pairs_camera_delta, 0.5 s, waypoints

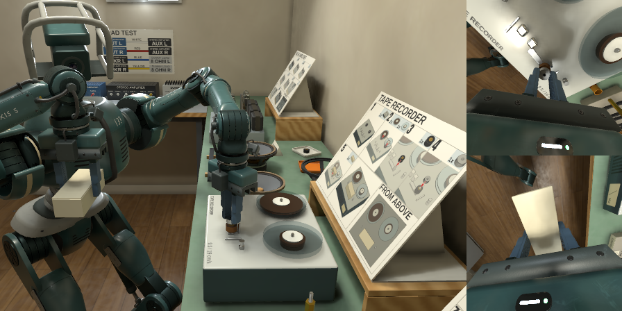R -303 68 745, -1 93 36, 100 0 3, 51. L -4 133 834, -1 93 36, 67 27 -69, 20. Base. Camera 561, 1 -93 -35

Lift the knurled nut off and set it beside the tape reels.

R: position x=+0 y=-1 z=+0 rotation rx=+0.0 ry=-0.4 rz=-0.3 grip=-10 | L: position x=+7 y=-15 z=+0 rotation rx=+0.1 ry=+3.7 rz=+1.5 grip=-20 | base forward=+0 left=+0 turn_left=+0.0
